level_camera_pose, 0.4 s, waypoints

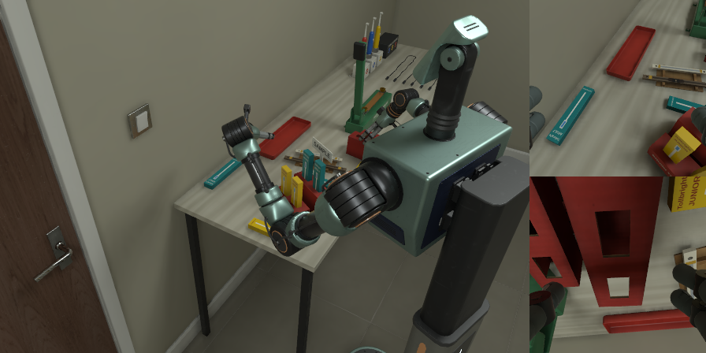R 428 1014 1590, -38 87 32, -64 0 -77, 88, tips 0 -53 146, 12 52 147, -12 52 147. L -48 807 1276, 12 54 83, 98 7 -18, 122, tips 0 70 145, 12 -69 147, -12 -69 147. Base. Camera 1130, 0 61 79, 100 0 0
R607754648462587532436500423088t500500500i500500500m500500500 L488702569512554583598507482122t500500500i500500500m500500500 B500500500

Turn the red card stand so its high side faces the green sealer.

R607755647462587532436500423079t500507500i500497500m500495500 Lt500501500m500499500
